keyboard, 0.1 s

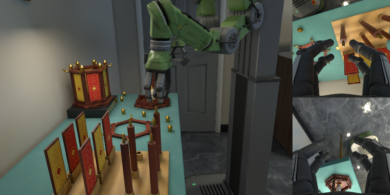R 229 263 1692, 0 100 0, 91 0 -41, 51, tips 18 -33 147, 18 33 147, -18 32 146, -18 -32 146. L 24 222 682, -9 99 4, -37 1 -93, 31, tips 18 24 147, 18 -23 147, -18 -24 147, -18 24 147. Base. Camera 455, -2 31 95, 100 6 0

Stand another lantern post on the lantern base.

L> d1 f3 s2 x1
